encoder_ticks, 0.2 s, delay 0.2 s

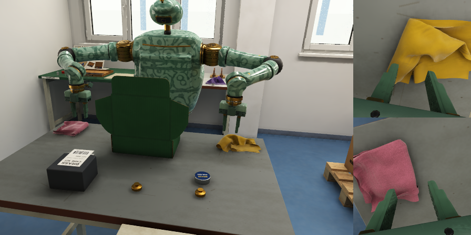R joints 85 75 -85 118 112 -100 74, 420 -359 868, 0 0 -100, 0 100 0, 48. L joints 85 74 -86 117 112 -98 64, 420 357 862, -1 -1 -100, 16 99 -2, 42. Torso joints 265. Base. Camera 1506 299 1296, -93 -16 -34, -18 98 2
3019,2898,1077,3390,3326,914,2893,48,3017,2894,1068,3383,3324,929,2777,42,265,0,0,2048

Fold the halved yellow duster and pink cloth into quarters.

3019,2899,1077,3391,3325,915,2893,48,2999,2853,1084,3328,3328,922,2567,42,265,0,0,2048
